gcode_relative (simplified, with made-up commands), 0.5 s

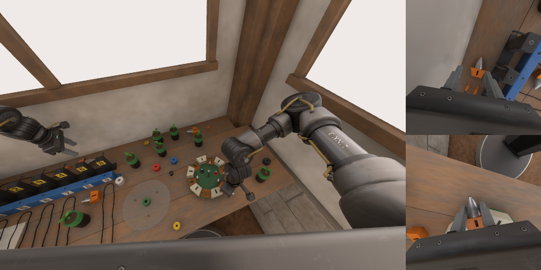R 329 -133 874, 0 0 -100, -75 67 0, 29. L 534 617 964, 23 -7 -97, -87 -45 -18, 50. Base. Head -3 50. Camera 127 -3 1520, 64 -3 -77, -5 -100 0

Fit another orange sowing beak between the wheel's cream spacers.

T1 G91 G1 X-0.4 Y0.2 Z4.0 A0.0 B0.0 C0.0 S50.3
T2 G91 G1 X-0.4 Y0.2 Z-3.7
